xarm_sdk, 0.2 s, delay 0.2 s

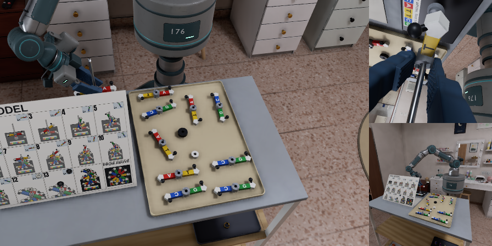R 454 -345 129, -3 64 -77, -100 -2 2, 22. Base. Camera 1232 -298 962, -57 19 -80, 21 97 8
arm.set_servo_cartesian([454.5, -344.7, 129.1, 178.8, 40.0, -89.6])
arm.set_gripper_position(211)
base.move(0.0, 0.0, 0.0)

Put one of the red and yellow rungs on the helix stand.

arm.set_servo_cartesian([454.7, -344.8, 65.7, 178.9, 39.7, -89.7])
arm.set_gripper_position(2)
